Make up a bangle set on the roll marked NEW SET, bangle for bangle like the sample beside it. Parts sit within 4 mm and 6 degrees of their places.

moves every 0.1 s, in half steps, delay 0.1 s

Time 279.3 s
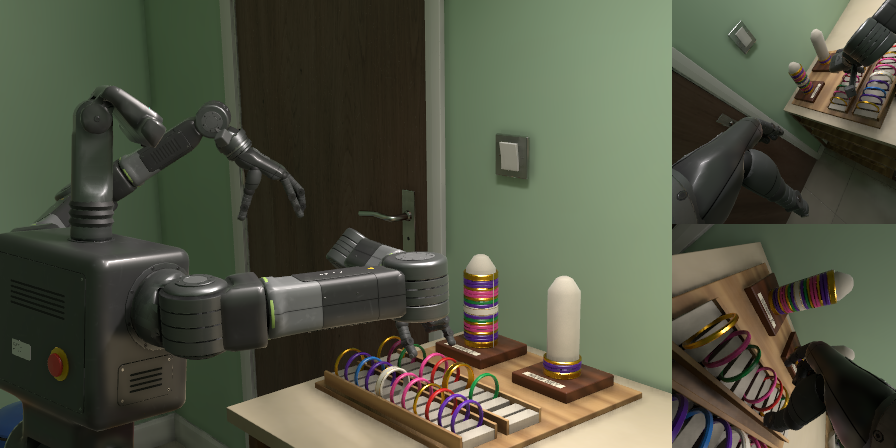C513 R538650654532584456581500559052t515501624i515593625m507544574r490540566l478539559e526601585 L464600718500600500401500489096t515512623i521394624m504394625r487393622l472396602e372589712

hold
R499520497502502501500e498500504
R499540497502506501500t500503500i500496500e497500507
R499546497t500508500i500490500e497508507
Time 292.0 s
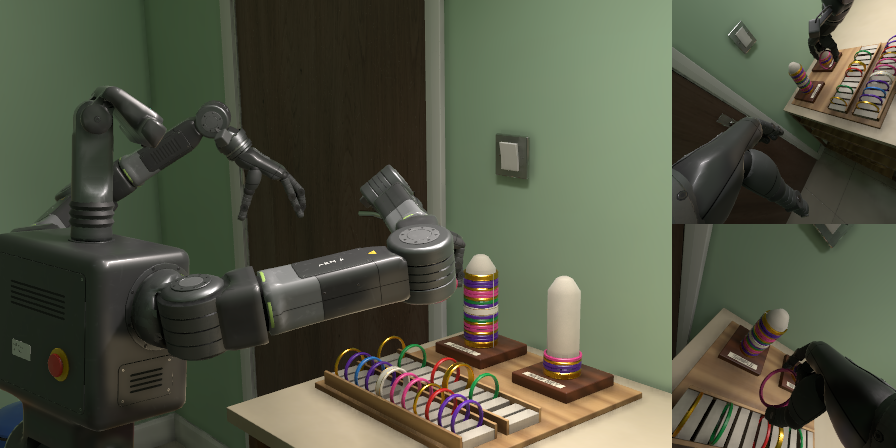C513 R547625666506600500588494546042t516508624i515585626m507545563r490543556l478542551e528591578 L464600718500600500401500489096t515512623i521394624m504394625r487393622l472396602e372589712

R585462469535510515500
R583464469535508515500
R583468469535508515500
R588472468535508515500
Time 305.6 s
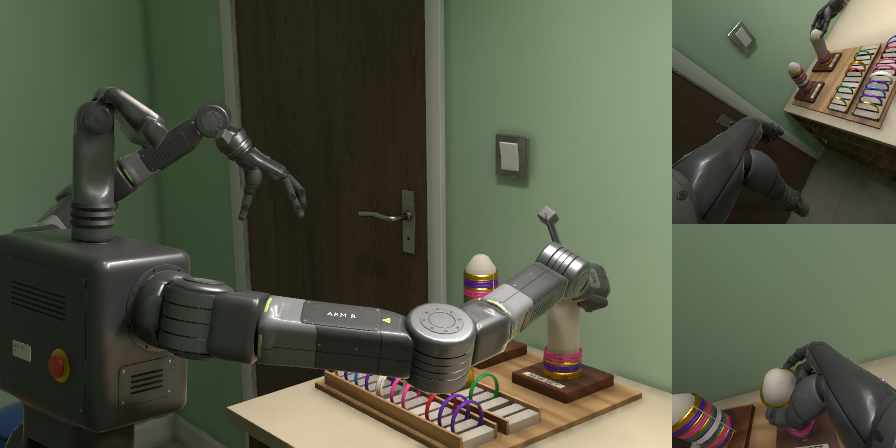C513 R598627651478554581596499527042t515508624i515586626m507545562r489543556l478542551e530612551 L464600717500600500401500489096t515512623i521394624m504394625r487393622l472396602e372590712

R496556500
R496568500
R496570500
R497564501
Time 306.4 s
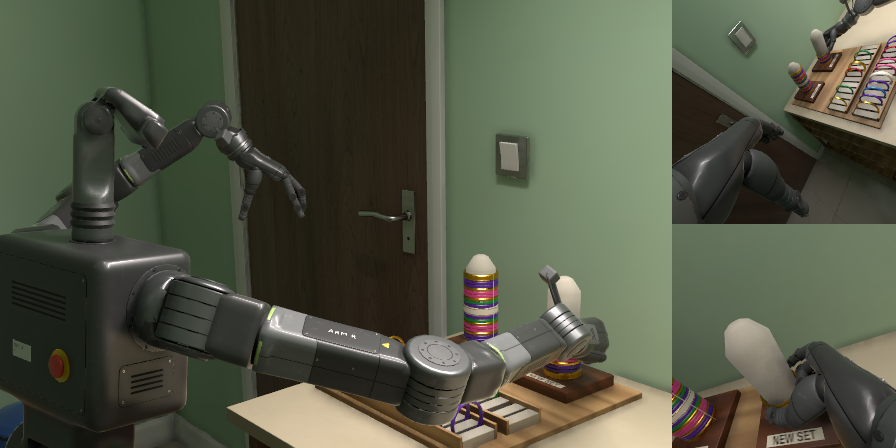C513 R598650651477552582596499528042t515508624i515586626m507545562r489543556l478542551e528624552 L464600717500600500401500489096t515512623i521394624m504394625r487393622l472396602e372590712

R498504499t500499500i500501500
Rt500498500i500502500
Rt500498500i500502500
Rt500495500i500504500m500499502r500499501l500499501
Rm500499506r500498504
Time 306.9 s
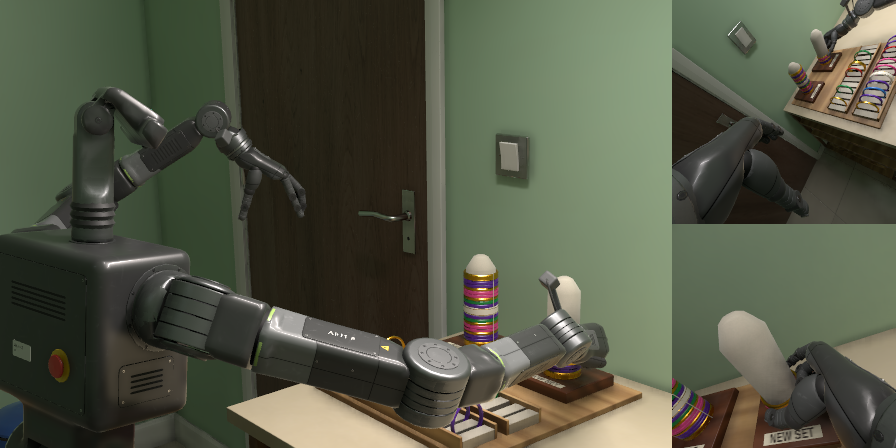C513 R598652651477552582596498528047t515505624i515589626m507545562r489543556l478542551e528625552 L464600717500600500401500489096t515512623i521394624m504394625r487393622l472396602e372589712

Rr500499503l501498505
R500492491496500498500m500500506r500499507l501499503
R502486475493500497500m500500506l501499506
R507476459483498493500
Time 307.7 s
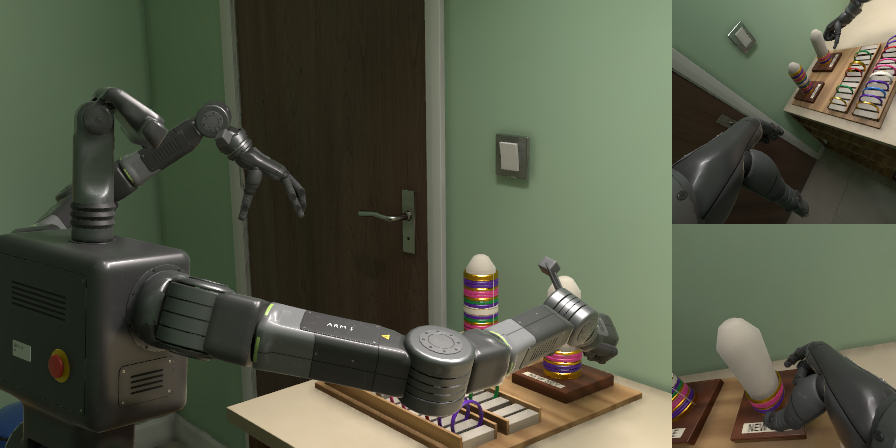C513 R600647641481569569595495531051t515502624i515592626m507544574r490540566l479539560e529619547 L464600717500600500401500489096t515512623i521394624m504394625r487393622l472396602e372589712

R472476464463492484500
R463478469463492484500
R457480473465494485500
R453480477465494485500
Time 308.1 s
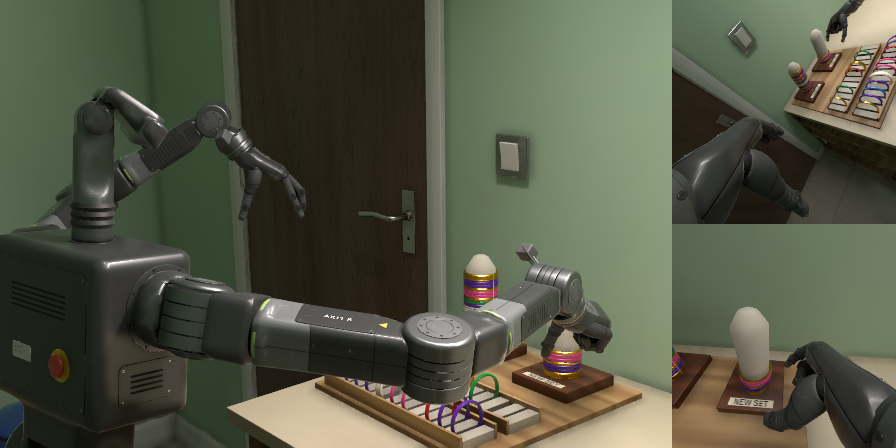C513 R595644633487586549593493537051t515502624i515592626m507544574r490540566l478539560e529612540 L464600717500600500401500489096t515512623i521394624m504394625r487393622l472396602e372590712

R450482480463494484500
R447484486463492484500
R446486489465492485500e501476498
R444486493465492485500e502480505
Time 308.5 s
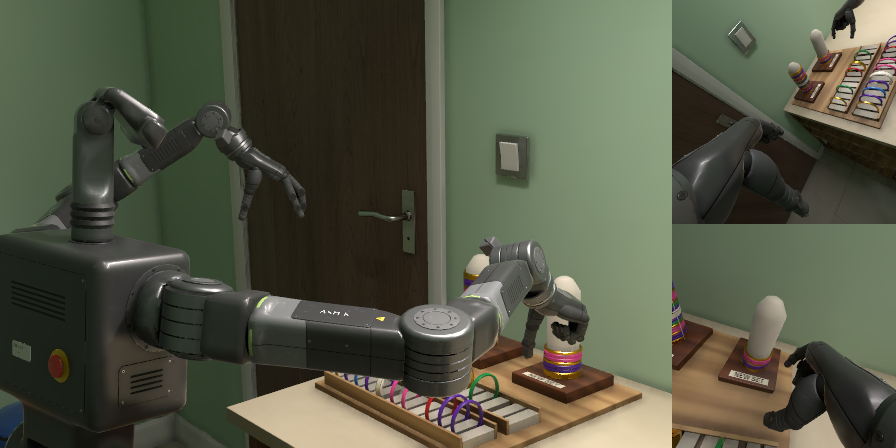C513 R586642628496597526590492543051t515502624i515592626m507544574r490540566l478539560e528608536 L464600717500600500401500489096t515512623i521394624m504394625r487393622l472396602e372590712

R444488498466494483500
R443492501463494484500
R444492504463494484500
R440492507463492484500
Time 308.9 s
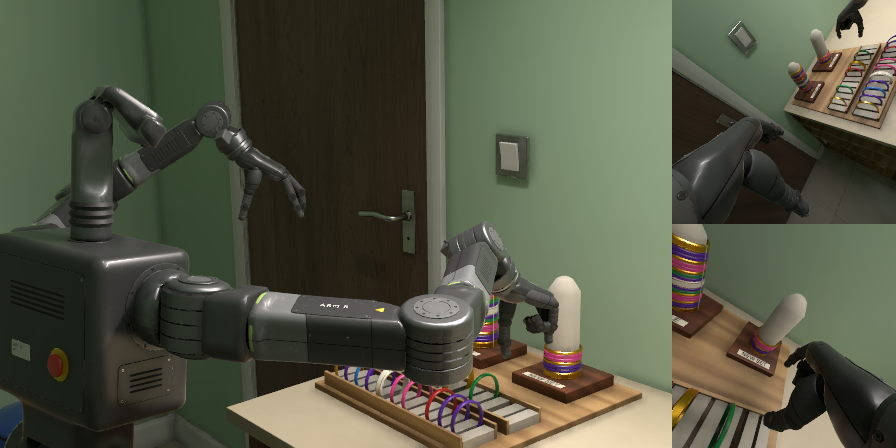C513 R575640627507600501587493548051t515502624i515592626m507544574r490540566l478539560e529605537 L464600717500600500401500489096t515512623i521394624m504394625r487393622l472396602e372589712

R440498507465492485500
R441502509465492485500
R444512508463494484500
R451522507463494484500
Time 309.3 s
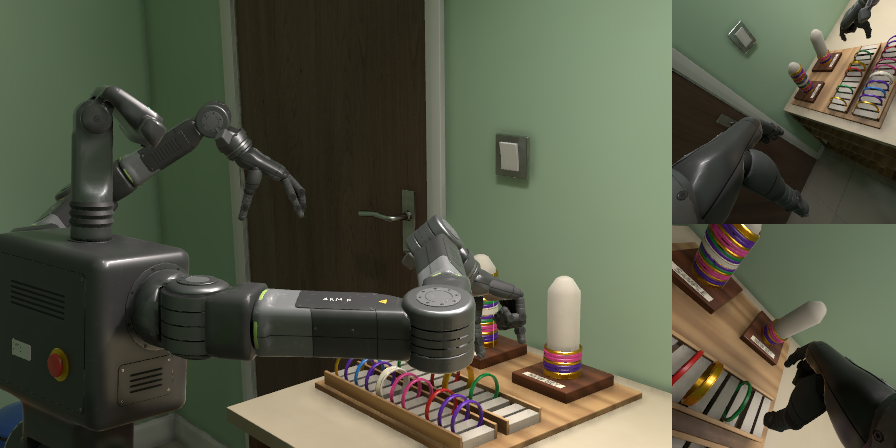C513 R564640627519596478584495554051t515502624i515592626m507544574r490540566l478539560e530603544 L464600717500600500401500489096t515512623i521394624m504394625r487393622l472396602e372589712

R460534507463494484500
R473540506471494485500
R483538504481496489500
R493528501489498495500
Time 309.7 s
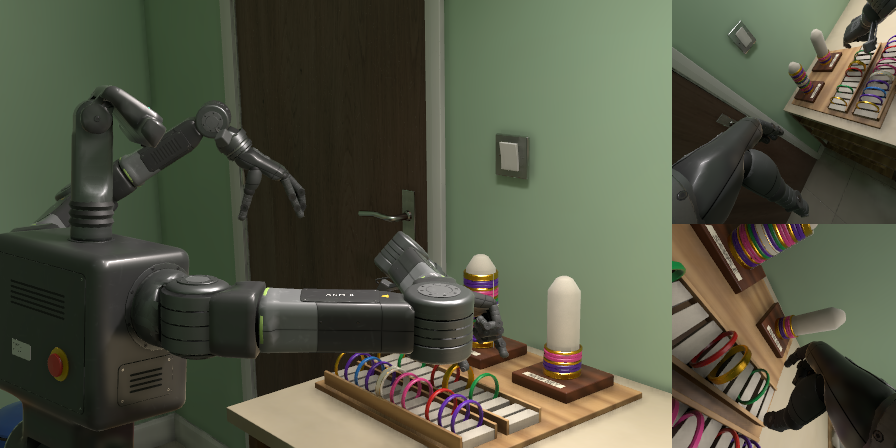C513 R558647628531586459581499559051t515502624i515592626m507544574r490540566l478539560e531605554 L464600718500600500401500489096t515512623i521394624m504394625r487393622l472396602e372589712

hold
hold
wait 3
R499498497
hold
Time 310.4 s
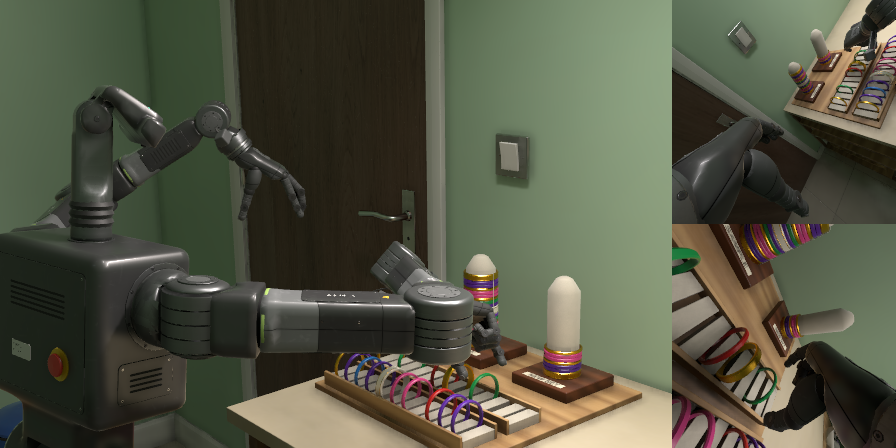C513 R557650628532584456581500559051t515502624i515592626m507544574r490540566l478539560e531606556 L464600718500600500401500489096t515512623i521394624m504394625r487393622l472396602e372589712

R499498497
hold
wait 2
R498520499
R498542499t500502500i500498500
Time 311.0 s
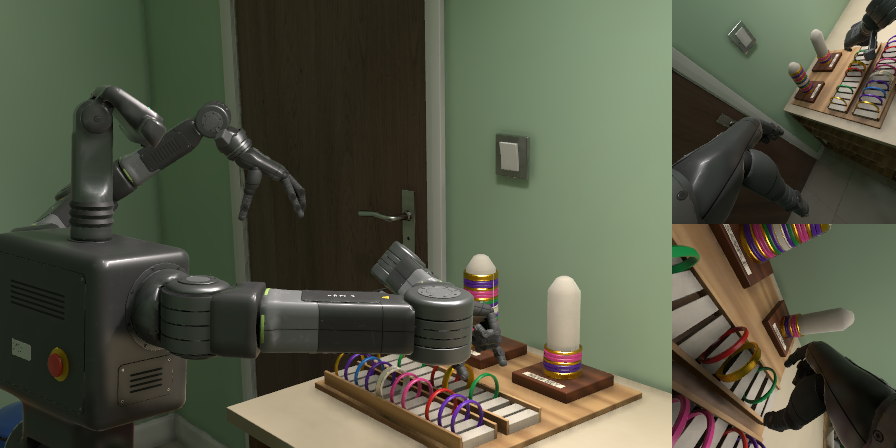C513 R558650628532584456581500559051t515502624i515592626m507544574r490540566l478539560e531606555 L464600718500600500401500489096t515512623i521394624m504394625r487393622l472396602e372589712

R498548499t500508500i500493500
R500538500t500511500i500489500
R498524499t500501500i501500500
R498512499t501504500i501496500m500500499r500500499l501500499
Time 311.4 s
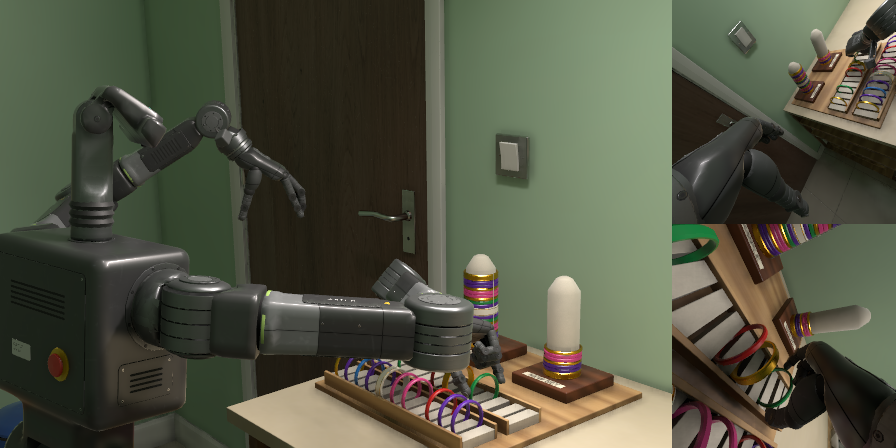C513 R558658628532584456581500559042t515508625i515585626m507544574r490540566l478539560e531609556 L464600718500600500401500489096t515512623i521394624m504394625r487393622l472396602e372589712

Rt502510500i501491500m500500497r500500497l501500497
Rt501512500i501488500
Rm500500497r500500497l501500497
Rt500512499i500488499m500500497r500500497l501500497
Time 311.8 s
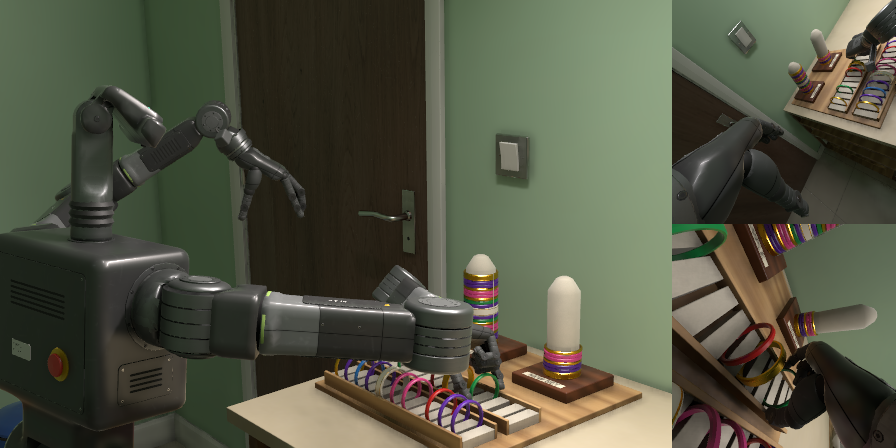C513 R558660628532584456581500559041t515508625i515586626m507544571r490540564l479539557e531610556 L464600718500600500401500489096t515512623i521394624m504394625r487393622l472396602e372589712

Rm500500497
R499488497t501511499m500500497r500500497l500500498
R499468497i501489500m500500497l500500498
R499444497506502502500m500500497r500501497l500501498
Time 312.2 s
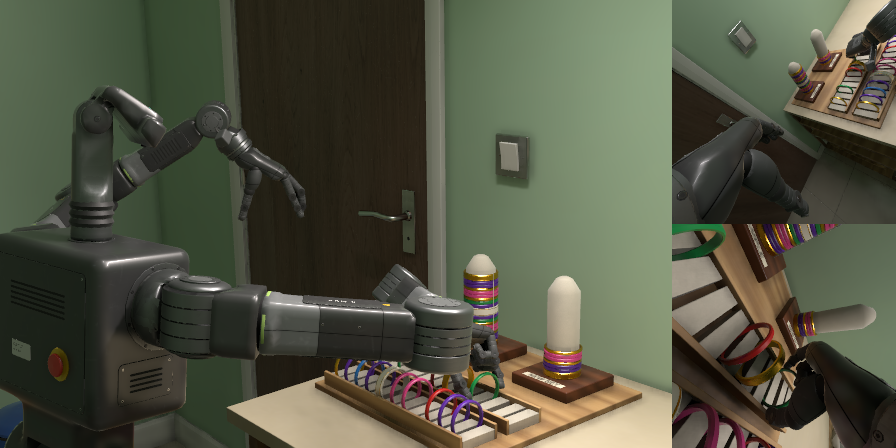C513 R558659628532584456581500559042t515508624i514585625m507544567r490540560l479539554e531610556 L464600718500600500401500489096t515512623i521394624m504394625r487393622l472396602e372589712

R499428497517504507500
R502418494528508512500m500500497r500501498l500501499
R505416493534510517500
R512418498536508518500
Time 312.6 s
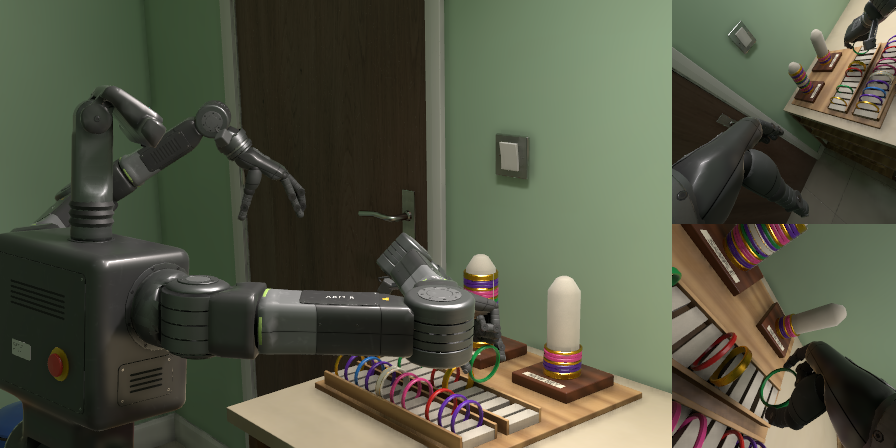C513 R558645627525591467583497555042t516508624i515586625m507544564r490541558l479540552e531605551 L464600718500600500401500489096t515512623i521394624m504394625r487393622l472396602e372589712

R520422504536508518500m500501499r500501499l500501499
R528426510537510516500
R534430513537510516500
R539434517537508516500t500512500r500501499
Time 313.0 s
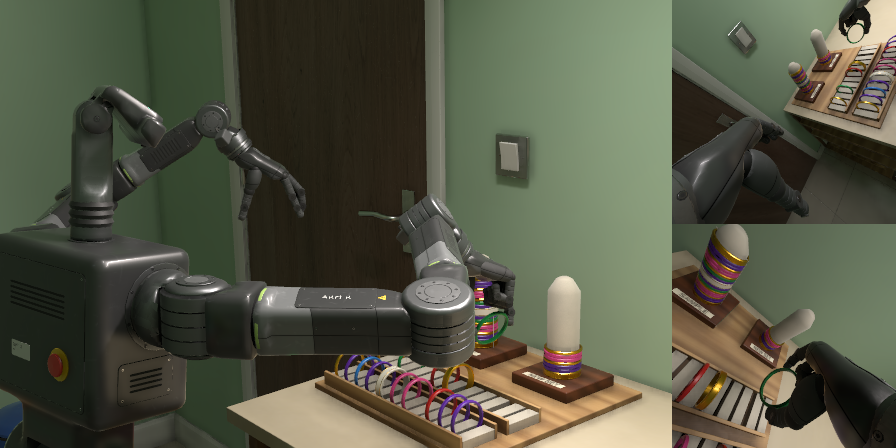C513 R562630630512599490587495549042t516508624i515586625m507545562r490542557l478541551e530601545 L464600718500600500401500489096t515512623i521394624m504394625r487393622l472396602e372589712

R544438519536508518500
R547444523534510517500
R552448525537510516500
R555458528537508516500
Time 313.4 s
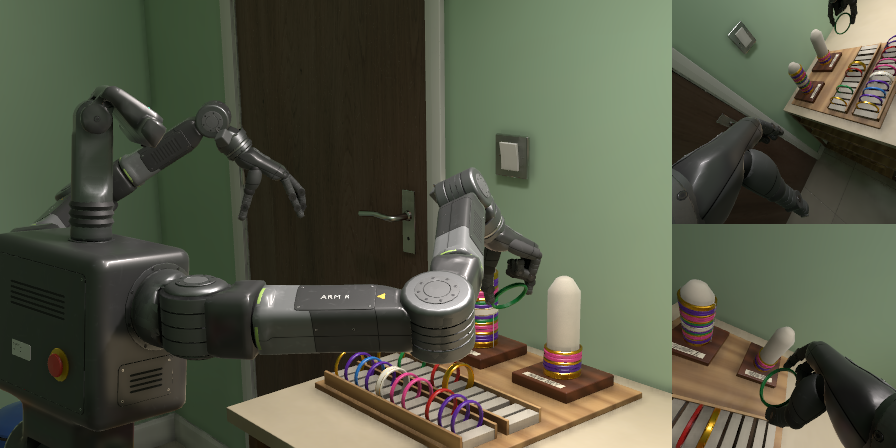C513 R571618635499599514591495542042t515508625i515586625m507545562r490543556l478541551e530600545 L464600717500600500401500489096t515512623i521394624m504394625r487393622l472396602e372589712

R557466529537508516500
R560476533537510516500
R562484533535510515500
R562496533535510515500
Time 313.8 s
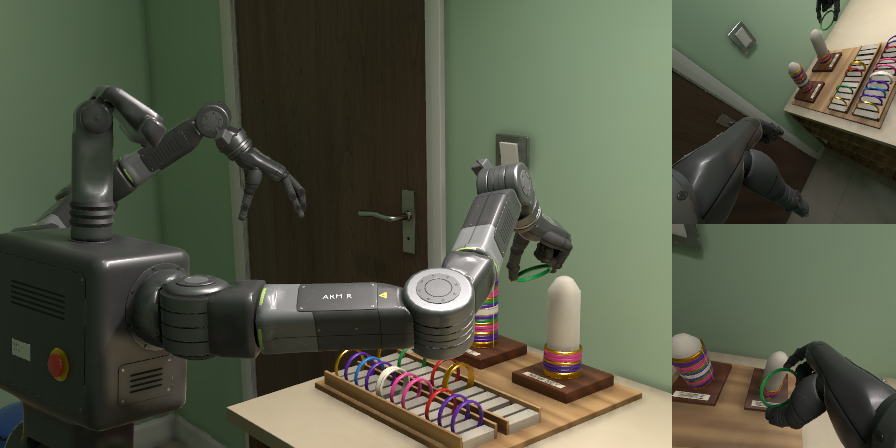C513 R584612643489591539594496535042t515508625i515586626m507545562r490543556l478541551e531600550 L464600717500600500401500489096t515512623i521394624m504394625r487393622l472396602e372589712

R562506533535510515500
R556512531534508513500
R543512525526506509500
R528508516517506505500
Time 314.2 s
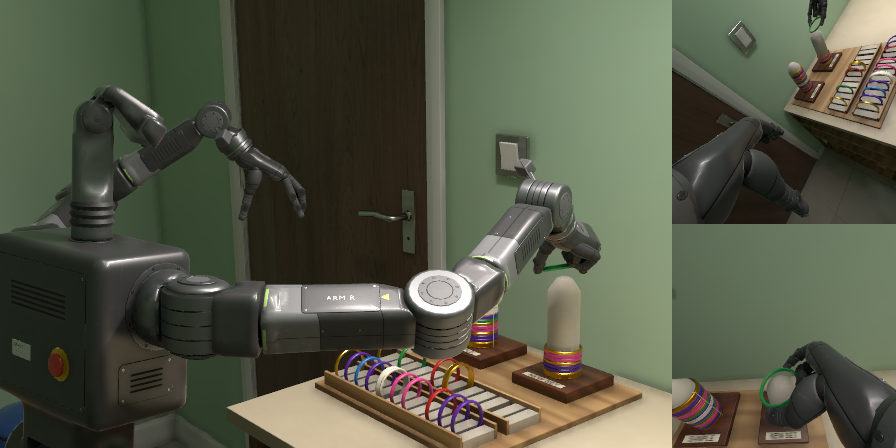C513 R596613650482578560596499529042t515508625i515586625m507545562r490543556l478541551e531603557 L464600718500600500401500489096t515512623i521394624m504394625r487393622l472396602e372589712

R510504507507504503500
hold
R496496500
hold
hold
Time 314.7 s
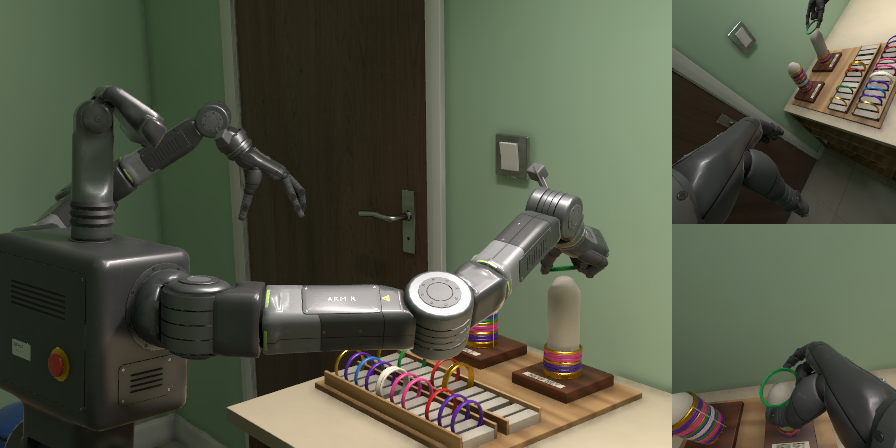C513 R598614652482575564596500527042t515508625i515586626m507545562r490543556l478541551e531604560 L464600717500600500401500489096t515512623i521394624m504394625r487393622l472396602e372589712

hold
hold
R496496500
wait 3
R496512500503500499500
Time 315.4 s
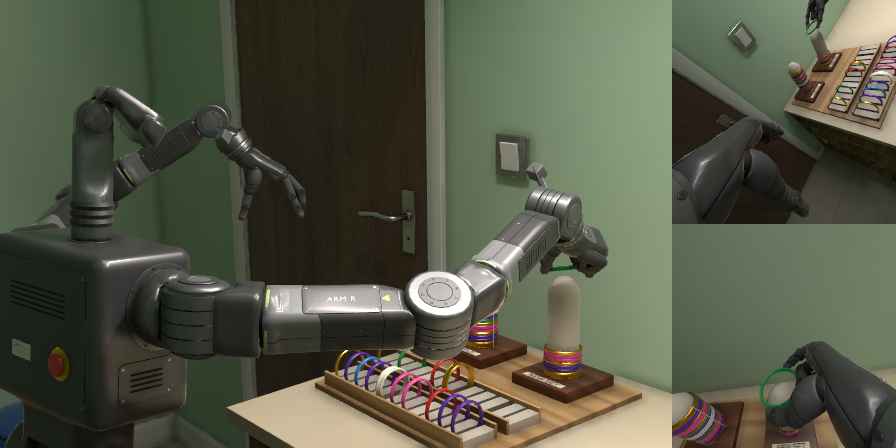C513 R598614652482575564596500527042t515508625i515586626m507545562r490543556l478541551e531604560 L464600717500600500401500489096t515512623i521394624m504394625r487393622l472396602e372589712

R496530500505498498500
R496538498507498499500
R497534497509500500500
R499526493516500503500
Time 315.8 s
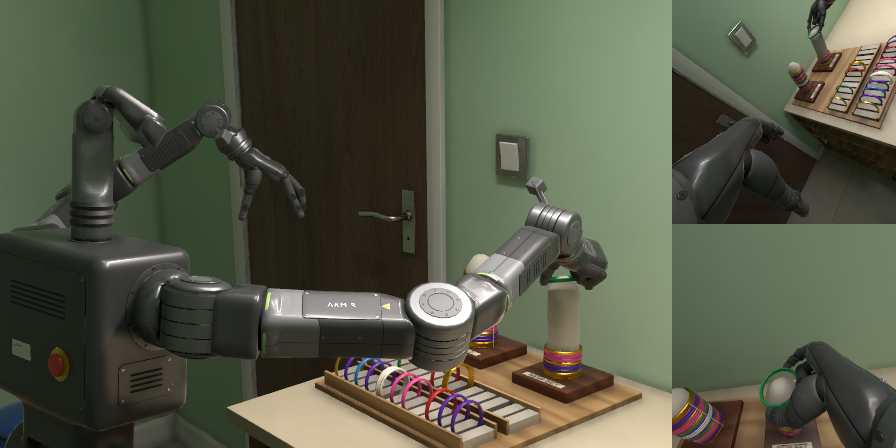C513 R598620652482572566596498528042t515508625i515586626m507545562r490543556l478541551e531608558 L464600717500600500401500489096t515512623i521394624m504394625r487393622l472396602e372589712

R500522491525500507500
R500520491533500510500
R499524493531500509500
R498532495522500505500
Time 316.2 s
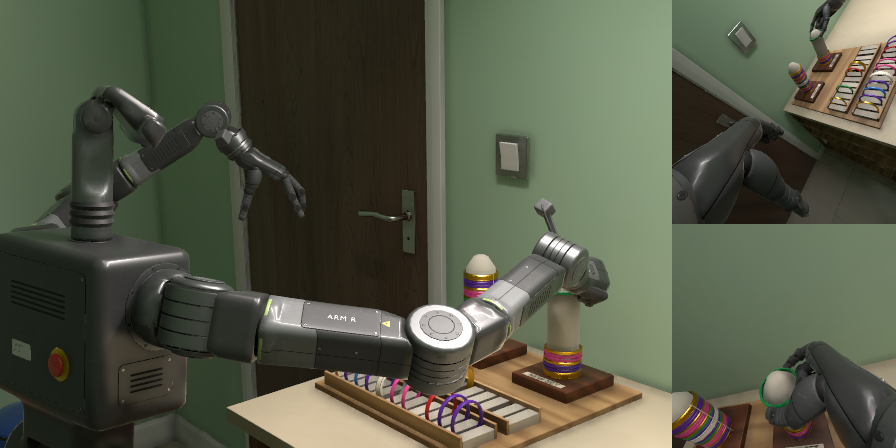C513 R598625651479558578596498527042t515508625i515586626m507545562r490543556l478541551e530614553 L464600717500600500401500489096t515512623i521394624m504394625r487393622l472396602e372589712

R498542499
R498554499
R497564501
R496566500
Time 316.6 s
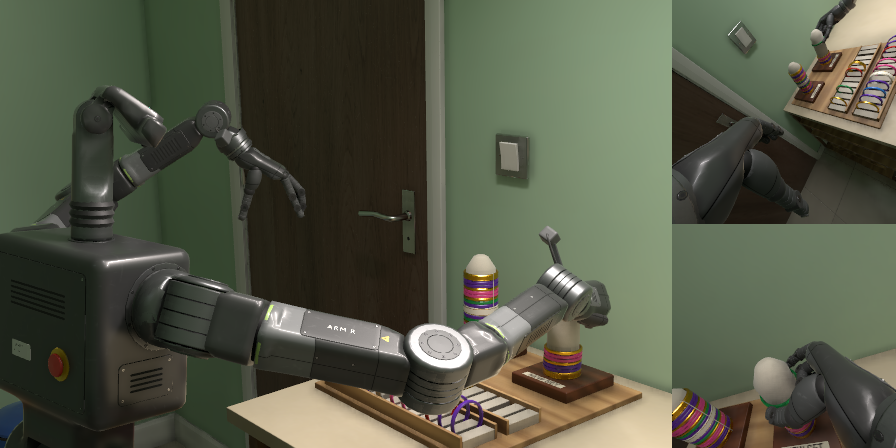C513 R598635651478553582596498527042t515508625i515586626m507545562r490543556l478541551e529620551 L464600718500600500401500489096t515512623i521394624m504394625r487393622l472396602e372589712

R496560500
R498548499
R497538501t500508500i501491500
R497524501t500503500i500497500
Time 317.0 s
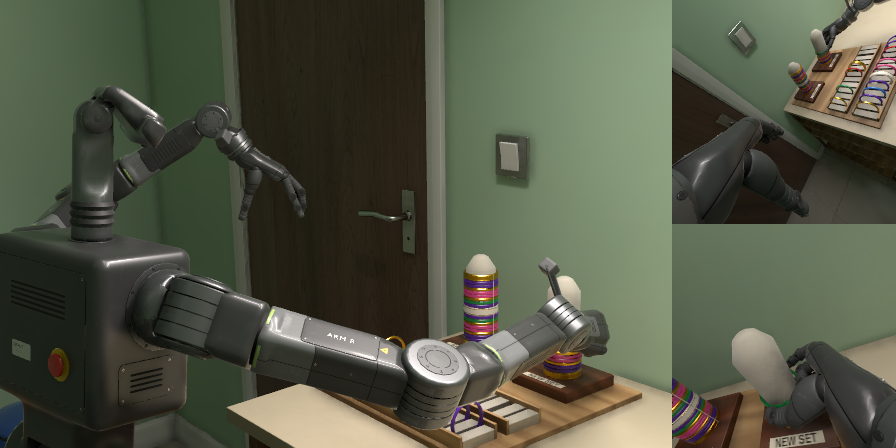C513 R598647651478553582596498528042t515508625i515586626m507545562r490543556l478541551e527626552 L464600717500600500401500489096t515512623i521394624m504394625r487393622l472396602e372589712

R496514498t500499500i500501500
Rt500499500i500502500
Rt500498500i500502500
Rt500498500i500502500
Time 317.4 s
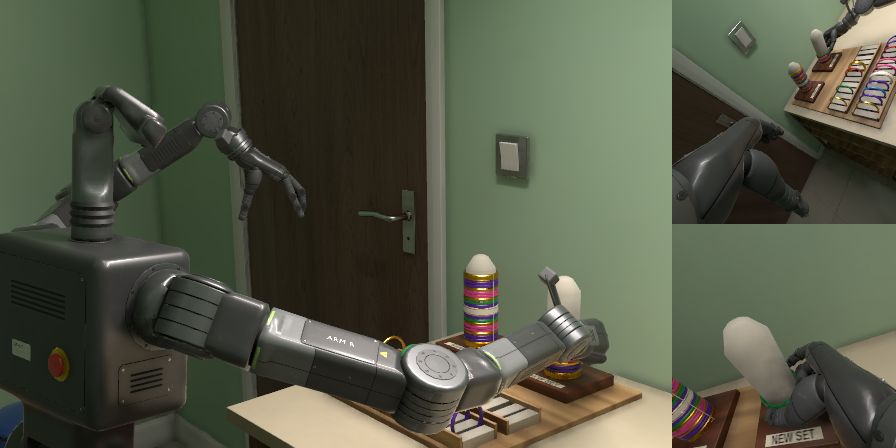C513 R598650651478553582596498527045t515507625i515588625m507545562r490543556l478541551e527628553 L464600717500600500401500489096t515512623i521394624m504394625r487393622l472396602e372589712

Rt500496500i500504500m500499502r500499501l500499501
R497498501t500496500m500499506r500497503l501498503
Rm500500507r500498506l501498505
R500492489496500498500m500500506l500499503
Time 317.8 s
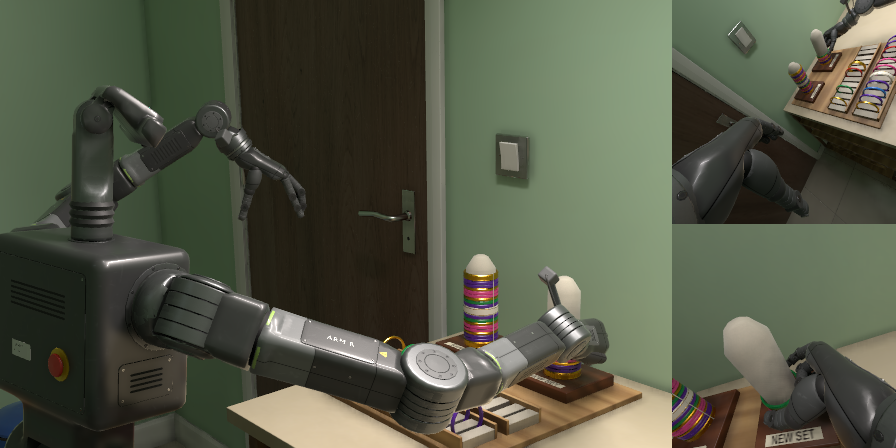C513 R598650651478553582596498527050t515503625i515592626m507544566r490540558l478540553e527628553 L464600717500600500401500489096t515512623i521394624m504394625r487393622l472396602e372589712

R505482469491498496500t500499500m500500506r500500503l500500502
R508474451483498493500r500500502l500500502
R505470443472496488500r500500502
R492470442467494486500r500500502
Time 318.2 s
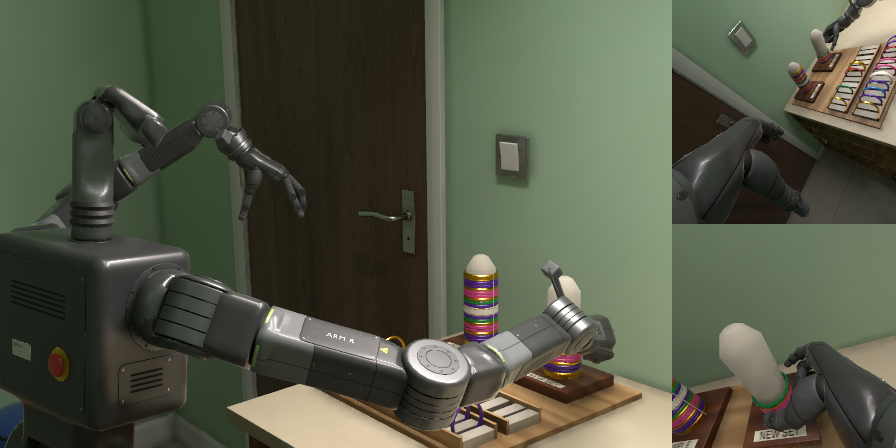C513 R600647644479560577596497529051t515502625i515592626m507544573r490540563l478539557e527625549 L464600717500600500401500489096t515512623i521394624m504394625r487393622l472396602e372589712

R476470446466492483500m500500501r500500502l501500502
R458476451464492482500r500500502
R447478457463494484500l500500502
R440482463463494484500l500500501
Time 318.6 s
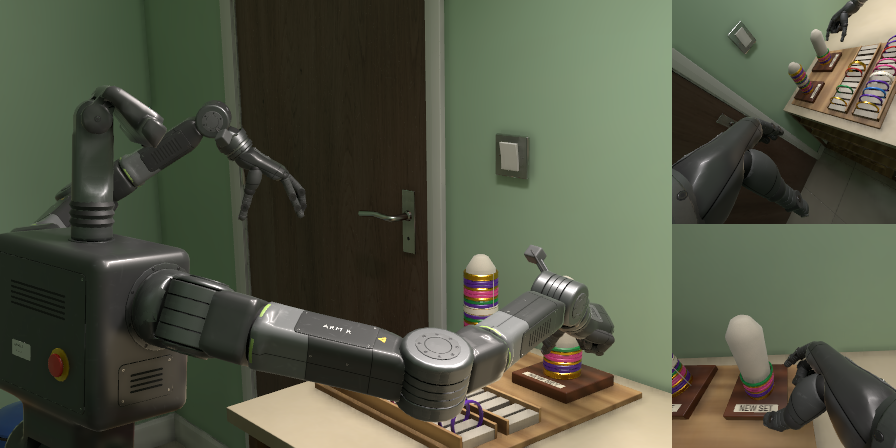C513 R595643633484579559594493534051t515502625i515592626m507544574r490540565l479539559e527617539 L464600717500600500401500489096t515512623i521394624m504394625r487393622l472396602e372589712

R437484468463494484500
R436486472463492484500
R433486473465492485500
R433488473465492485500
